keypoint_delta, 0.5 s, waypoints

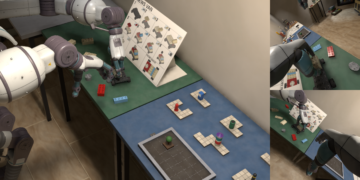R -152 858 966, 0 100 0, 75 0 66, 119, tips 21 -14 152, 30 130 154, 6 130 155. L -72 1023 1263, -1 100 0, -32 -1 95, 38, tips 22 -18 153, 22 -95 155, 9 -56 79. Camera 1103, 1 67 74, 100 -2 0

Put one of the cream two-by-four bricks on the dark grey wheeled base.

R500500500t500500500i500500500 L499520502505500485495500514t502478497i502520496m500500500
